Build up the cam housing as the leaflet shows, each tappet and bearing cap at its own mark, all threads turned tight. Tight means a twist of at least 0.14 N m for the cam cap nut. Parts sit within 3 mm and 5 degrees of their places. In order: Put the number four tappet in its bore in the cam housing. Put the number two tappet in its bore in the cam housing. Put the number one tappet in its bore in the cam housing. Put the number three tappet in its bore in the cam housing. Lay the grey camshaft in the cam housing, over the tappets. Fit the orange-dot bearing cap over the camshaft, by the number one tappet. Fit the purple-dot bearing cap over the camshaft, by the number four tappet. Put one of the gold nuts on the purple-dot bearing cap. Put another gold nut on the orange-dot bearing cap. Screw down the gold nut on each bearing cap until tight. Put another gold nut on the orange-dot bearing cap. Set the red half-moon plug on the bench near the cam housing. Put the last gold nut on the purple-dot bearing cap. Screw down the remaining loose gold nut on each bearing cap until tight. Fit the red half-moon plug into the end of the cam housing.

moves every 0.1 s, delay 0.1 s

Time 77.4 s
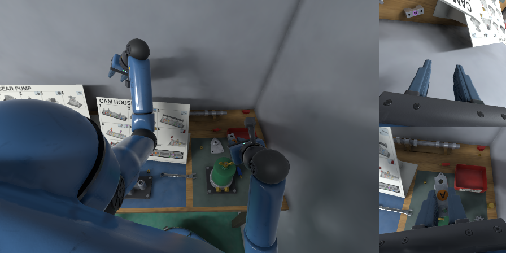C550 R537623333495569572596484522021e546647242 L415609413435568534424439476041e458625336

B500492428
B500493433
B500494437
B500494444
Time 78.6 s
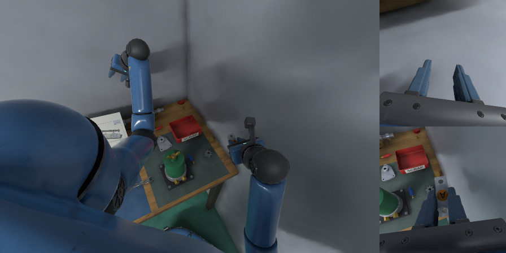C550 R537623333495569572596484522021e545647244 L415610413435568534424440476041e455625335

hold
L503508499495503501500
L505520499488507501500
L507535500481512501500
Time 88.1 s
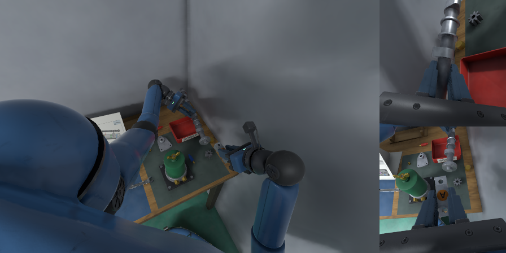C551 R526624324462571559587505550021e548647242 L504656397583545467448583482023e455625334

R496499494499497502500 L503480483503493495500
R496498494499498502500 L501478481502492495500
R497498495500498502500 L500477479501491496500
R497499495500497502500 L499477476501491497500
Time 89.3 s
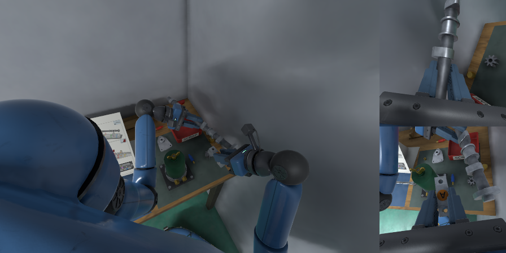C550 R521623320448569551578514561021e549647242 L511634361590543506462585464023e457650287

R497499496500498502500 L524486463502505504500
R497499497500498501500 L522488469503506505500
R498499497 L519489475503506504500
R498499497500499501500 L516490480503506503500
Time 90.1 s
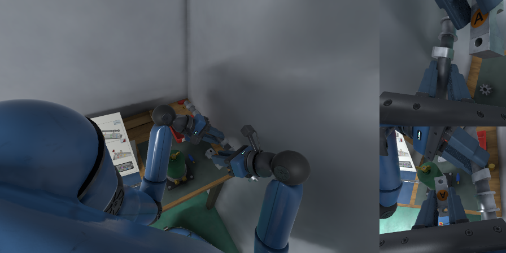C550 R519624319445568549576517563021e549648242 L527629340584554498447581474023e460651285

hold
L499496499501500498500
hold
hold
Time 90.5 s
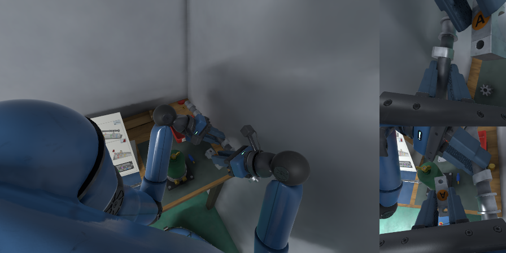C550 R519624319445568549576517563021e549648242 L527629340584554499448581475023e460651284

hold
L498495498
R499498498
R499498497 L499495499500500498500
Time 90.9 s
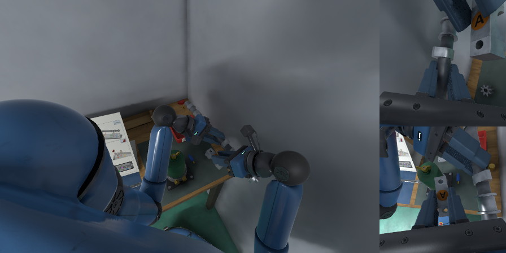C550 R519623319445568549576517563021e549648242 L526628340584554499448581475023e460651284

L499496499
hold
hold
L499495498
B499501500
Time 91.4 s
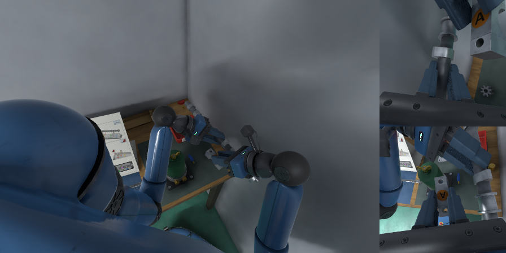C550 R519623318445568549576517563021e549648242 L527629340585553499448582474023e460651284

B495502501
B489504502
B482506502
B476509502
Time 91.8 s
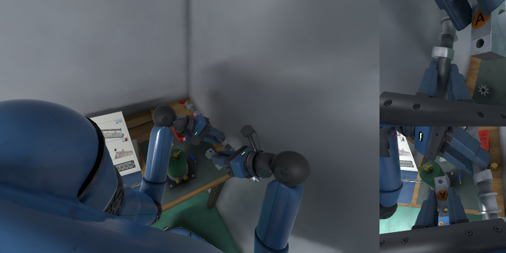C551 R519624318444568548576517563021e548647241 L526629340585553498448582474023e459651283

B471511503
B466512504
B462513505
B458515506
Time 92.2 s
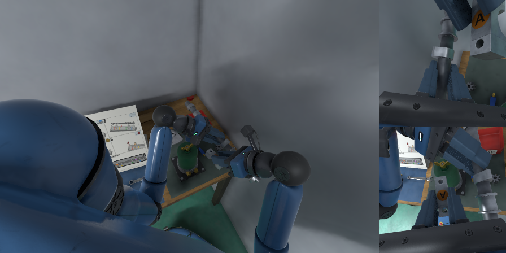C551 R519623318445568549576517563021e549648241 L527629340585553498448582474023e460651283

B454517506
B450518506
B446519506
B443520507
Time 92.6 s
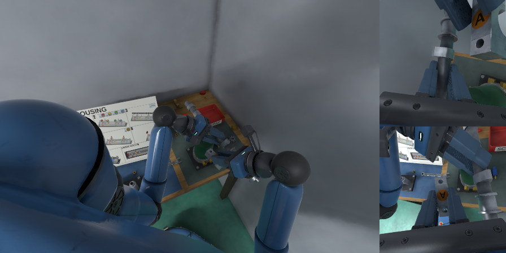C551 R519623318444568549576517563021e549648241 L527629340585553498448582474023e460651283

B440521507
B439522507
B438523508
B437523508
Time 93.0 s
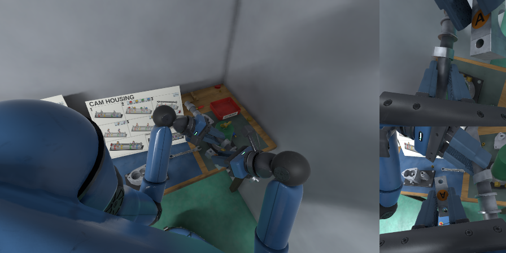C550 R519623318445568549576517563021e549648242 L527628340585553499448582474023e460651284

B437522508
B438522508
B438522508
B439522507
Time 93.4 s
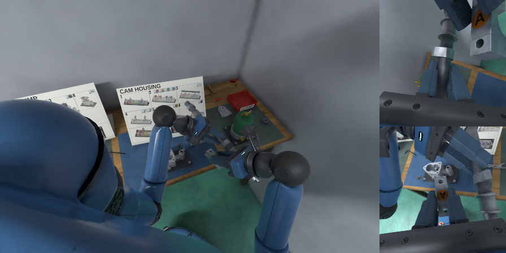C550 R519623318445568549576517563021e549648242 L527628340585553499448582474023e460651284

B441521507
B444520507
B447519506
B450518506
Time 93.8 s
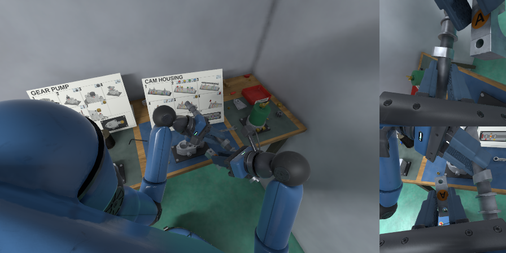C550 R519623318445568549576517563021e550648242 L527628340585553499449582474023e461651284

B454517506
B459515505
B463513504
B468511504
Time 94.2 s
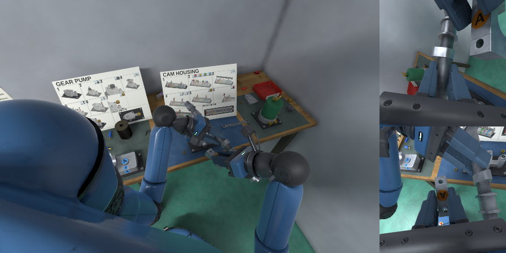C550 R519623318445568549576517563021e550648242 L527628340585553499449582474023e461651284

B473510503
B478508503
B484506502
B490504501
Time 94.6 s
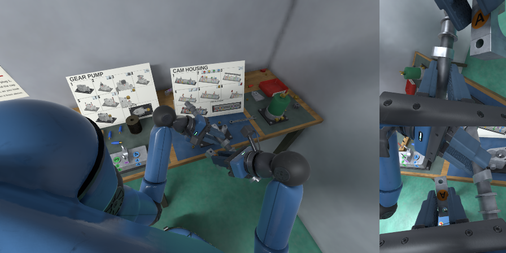C550 R519623319445568549576517563021e550648242 L527628340585553499449582474023e461651284

hold
B498501501
B497503501
B495507501
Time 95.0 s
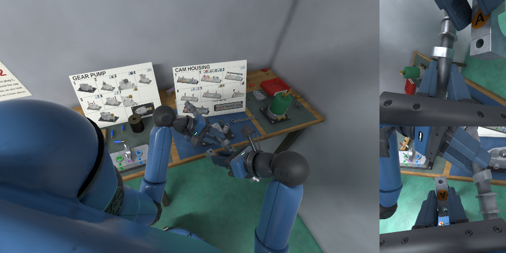C551 R519623318444567549576517563021e548648241 L526629340585553498448582474023e459651283

B492511501
B489514502
B487517502
B486520502
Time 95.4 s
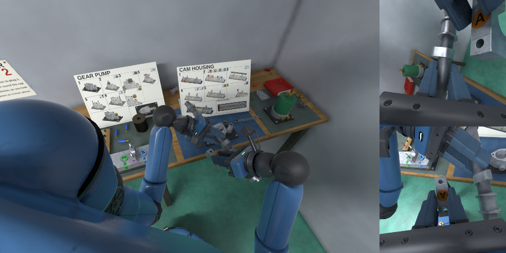C550 R519623318445568549576517563021e549648242 L527628340585553499448582474023e460651284

B484522503
B482524504
B480527504
B478529503
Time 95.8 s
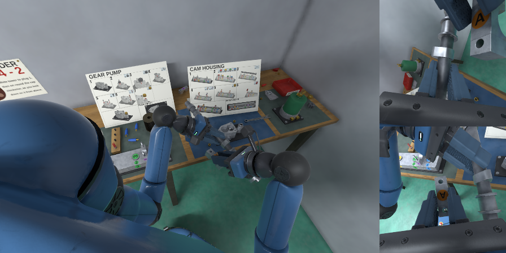C550 R519623318444567549576517563021e548648241 L526629340585553498448582474023e459651284

B476531504
B475534505
B474536505
B473537504
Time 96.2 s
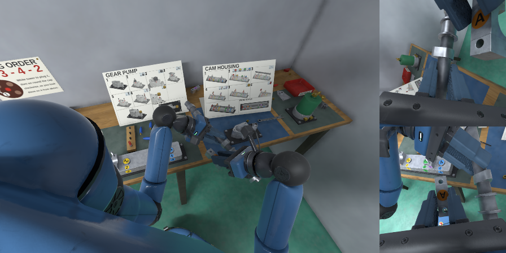C550 R519623318445567549576517563021e549648242 L527628340585553499448582474023e460651284

B471538505
B470539505
B470540505
B470541506
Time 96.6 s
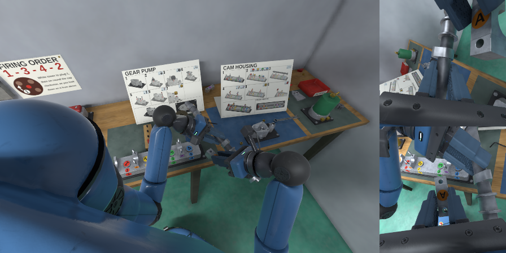C550 R519623318445568549576517563021e549648242 L527628340585553498448582474023e460651284

B469542506
B468543506
B468543505
B469542505
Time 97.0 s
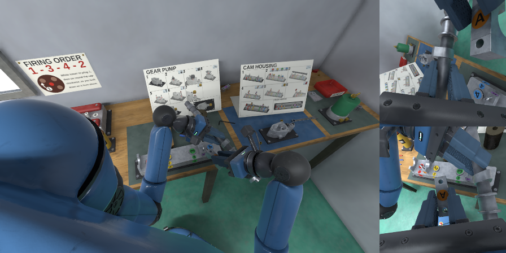C550 R519623318445568549576517563021e549648241 L527629340585553498448582474023e460651283

B469541505
B470540506
B471540506
B471539505
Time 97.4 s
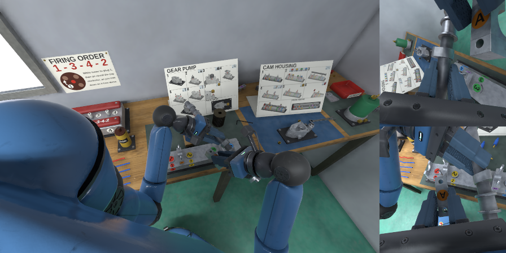C550 R519623318445568549576517563021e549648242 L527628340585553499448582474023e460651284

B472538504
B473536505
B475534505
B476532504
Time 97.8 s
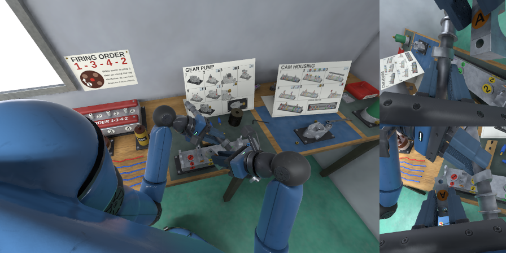C550 R519623318445568549576517563021e550648242 L527628340585553498449582474023e461651284

B478530504
B479527504
B481525503
B483523503
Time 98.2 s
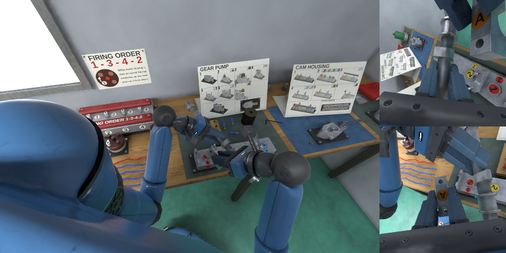C550 R519623318445568549576517563021e549648242 L527628340585553498449582474023e460651284

B486520503
B488517502
B489514502
B491511502
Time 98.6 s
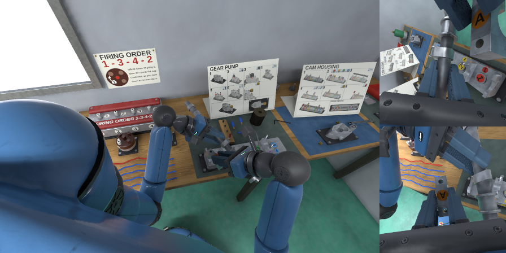C550 R519623318445568549576517563021e550648241 L527628340585553498449582474023e460651284

B494508501
B497505500
hold
hold
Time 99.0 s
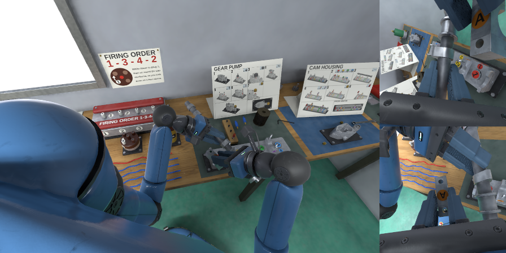C550 R519623318445568549576517563021e550648242 L527628340585553499449582474023e461651284

hold
hold
hold
hold
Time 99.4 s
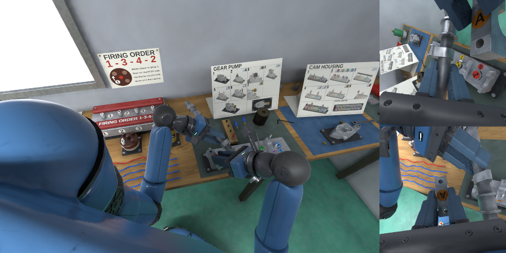C550 R519623318445568549576517563021e549648242 L527628340585553498448582474023e460651284

R500499499 L500496499498500499500
R503500499500501499500 L503497501496499499500
R505501500500502499500 L506497502494498499500
R507501501500503499500 L509498503492498500500
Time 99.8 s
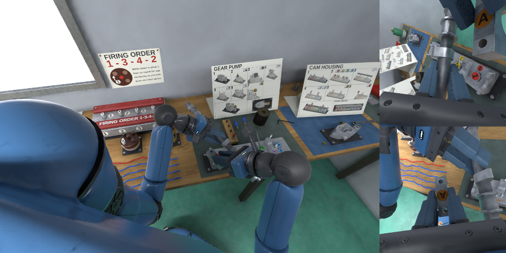C550 R520624319446568549577516562021e549648242 L528629341585553497449580468023e461651285

R510502502500504498500 L513499505490498503500
R512503502500506497500 L516500508489498505500
R514504503500507496500 L520501510489497508500
R516504505500507496500 L523503512489496510500
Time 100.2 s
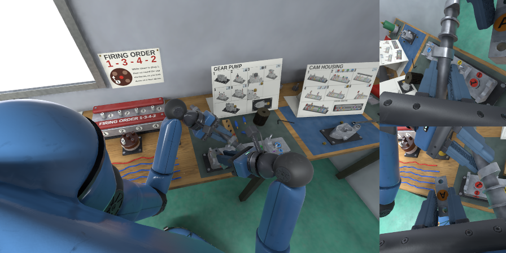C550 R526625320453571553582513555021e550648241 L536631345580559490444568453023e466648294

R515503505500506497500 L525503512489495511500
R514503503500506497500 L524502510489494511500
R512502502500506497500 L522501509490492509500
R509501502500505497500 L520501507490491508500
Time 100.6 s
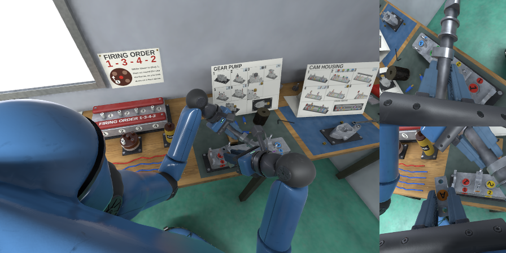C550 R532627322462573557588510547021e550648240 L548635350569571487439548437023e475643303

R508501502500504498500 L518500506490490507500
R507501502499504498500 L517500505490489507500
R507501502499504498500 L517500505491488506500
R507501502500503498500 L517500505491488505500
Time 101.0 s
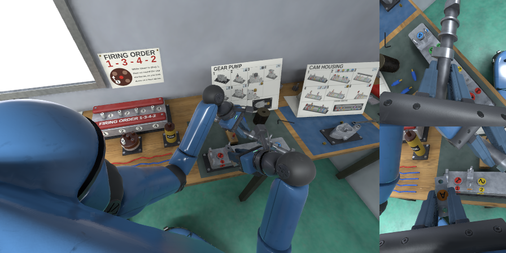C550 R536628324468575558591507541021e550648241 L557638353562577488448530420023e483640307

R507501502500503498500 L516500504491487504500
R506500501500503498500 L515500503491487503500
R505500501500503498500 L514500502491487502500
R505500501500503499500 L514500502491487502500
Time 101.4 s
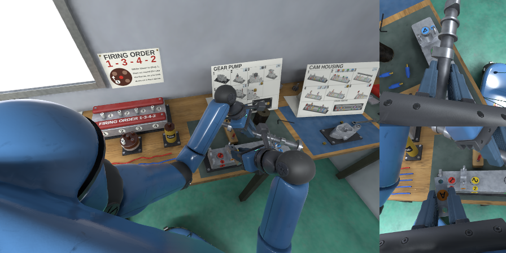C550 R539629326472576559593505537021e550648242 L565640355560580490466514407023e487637308

R505500502499503499500 L514501502491487502500
R506501502499503498500 L514501501491487501500
R506501501500503498500 L512502501490487500500
R505500501500503498500 L511502501490487500500
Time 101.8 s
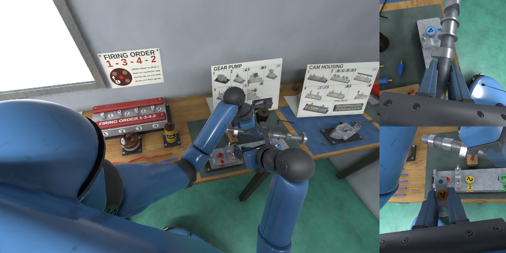C550 R542630327477577559594503533021e550647242 L572644356559580491487499401023e490636309

R505499502500503498500 L510502500491487500500
R505499502500503498500 L508503500491488500500
R505500502500503499500 L507504500491489499500
R505500502499503499500 L506503500492490498500
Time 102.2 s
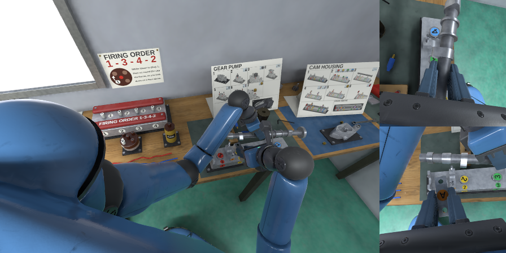C550 R545631329481578560596501528021e550647243 L577648357560580492508484402023e492635309

R505500502499503498500 L505505499493492498500
R505500502500502498500 L503508499494494499500
R505500502500502499500 L501514499497497499500
R506499503499503499500 L500519499499499499500
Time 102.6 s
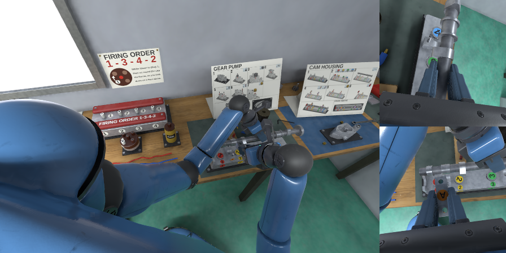C550 R547631331485579559597500525021e551646245 L579654357562578491517476405023e491636307

R506499503499503499500 L499520498499499499500
R506500503500502499500 L498517498
R504499502500501499500 L497511498
R501498500 L497506498
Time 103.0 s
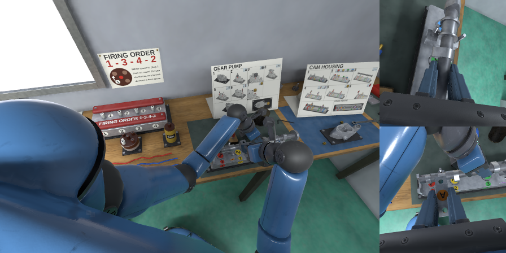C550 R550632333488580559598499522021e551646247 L579665357562578491518475405023e489638305

L498499499
R499499498
hold
hold
L498495498
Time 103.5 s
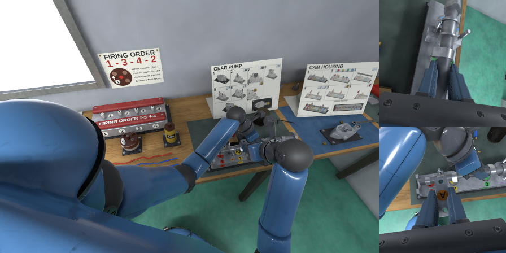C550 R550632333488580559598498522021e551646247 L579666357562578491518475405023e489638305

L498496497
L498498497
L498498498
L498498498
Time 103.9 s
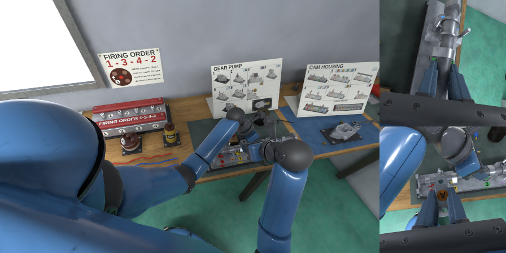C550 R550632333488580559598498522021e551646247 L579667357562578491518475405023e489639305

L498497499
hold
hold
hold
L498497499
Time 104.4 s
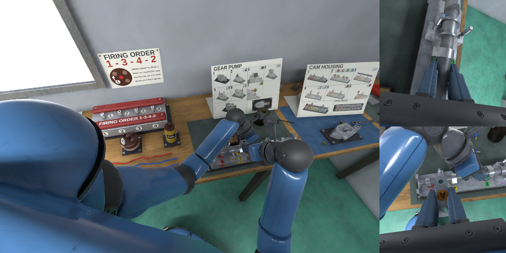C550 R550632333488580559598498522021e551646247 L579668357562578491518475405023e489639304

L498499499
L498500498
L499499498
hold
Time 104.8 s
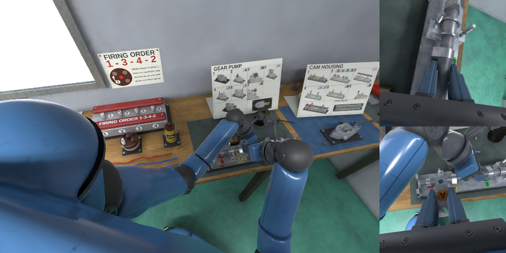C550 R550632333488580559598498522021e551646247 L579670357561579491518475405023e489639304

L498496499
L498496499500499499500
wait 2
L500500499500500500511
L500499499
hold
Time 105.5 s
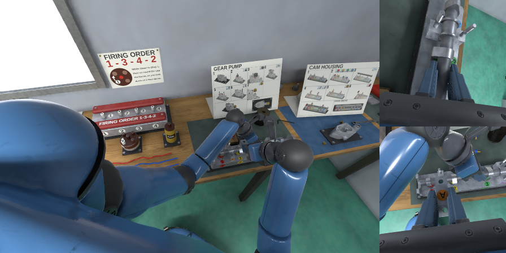C550 R551631333488580559598498522021e552646247 L579670357561578491518475405023e489639305

hold
hold
hold
hold
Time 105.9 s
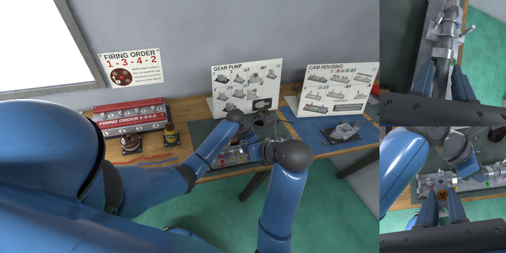C550 R551631333488580559598498522021e552646247 L579670357562578491518475405034e489639305

L499501499
hold
hold
hold
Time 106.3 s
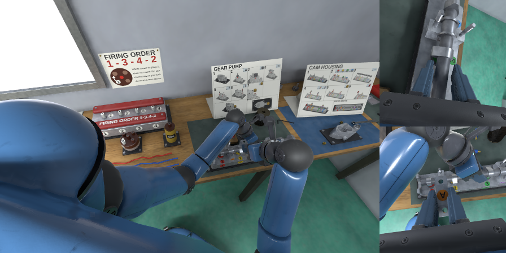C550 R551631333488580559598498522021e552646247 L579670357562578491518475405034e489639305

hold
hold
L500501501
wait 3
R498500500500495501500 L497495500
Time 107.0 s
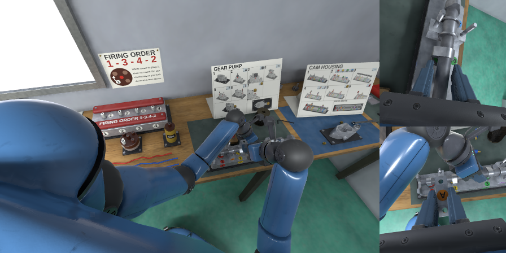C550 R551631333488580559598498522021e552646247 L579670357562578491518475405034e489639305

R496500500500489503500 L493490501
R493501501501482504500 L488486502
R491502501501477505500 L485482503499499500500
R491502502501478506500 L482478504497499501500
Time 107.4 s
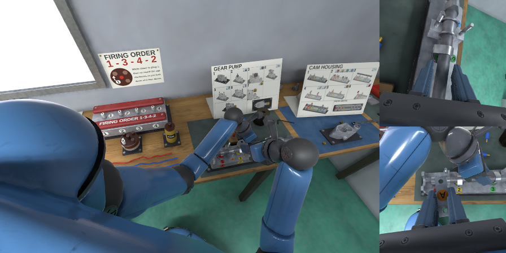C550 R548632333473579555591502542021e555645249 L575666358562578491519475405034e487639305

R493502503501483505500 L480475508495498502515
R494503505501491503500 L474470516494496503500
R494504508501499502500 L467466522494494503530
R494505511501506501500 L462464527498492502500
